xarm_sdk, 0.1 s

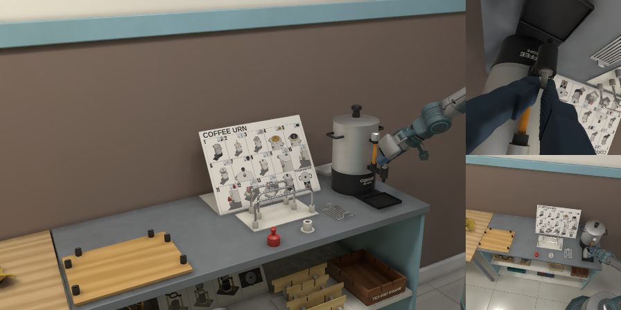R 446 191 978, 65 23 -72, -26 96 7, 6. Base. Camera -747 1251 1550, 87 -37 -33, -40 -91 -4
arm.set_servo_cartesian([446.2, 191.0, 977.8, 174.8, 43.5, -168.3])
arm.set_gripper_position(58)
base.move(0.0, 0.0, 0.0)

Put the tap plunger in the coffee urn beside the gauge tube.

arm.set_servo_cartesian([446.8, 191.5, 976.0, 174.7, 43.5, -168.3])
arm.set_gripper_position(0)
